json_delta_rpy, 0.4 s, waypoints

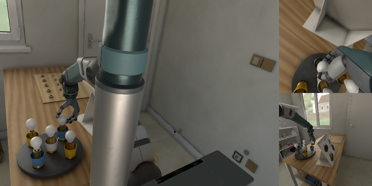R 675 36 156, 9 60 -80, -11 -79 -60, 38, tips 15 19 124, 22 72 125, 4 72 125. Base. Camera -235 280 796, 71 -55 -44, -55 -82 14

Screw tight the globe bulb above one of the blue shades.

{"arm": {"position": {"x": -2.6, "y": 1.5, "z": -1.3}, "rotation": {"roll": 0.1, "pitch": 0.1, "yaw": -50.0}, "grip": 0.25, "thumb": {"thumb_x": 1.5, "thumb_y": 14.1, "thumb_z": -2.7}, "index": {"index_x": -1.3, "index_y": -6.9, "index_z": -1.8}, "middle": {"middle_x": 0.1, "middle_y": -3.7, "middle_z": -0.9}}}
